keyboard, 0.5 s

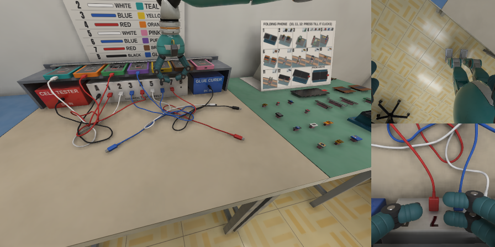R -49 171 466, -2 100 4, -96 -1 -27, 21, tips 0 -20 129, 12 18 131, -12 18 131. L -401 -234 -157, 0 100 0, 70 0 72, 126, tips 0 75 145, 12 -74 147, -12 -74 147. Base. Head -46 39. Camera 256, 0 63 78, 100 0 0

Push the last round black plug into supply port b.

R> d32 r44 s27 e14 x1 middle 0 -1 0
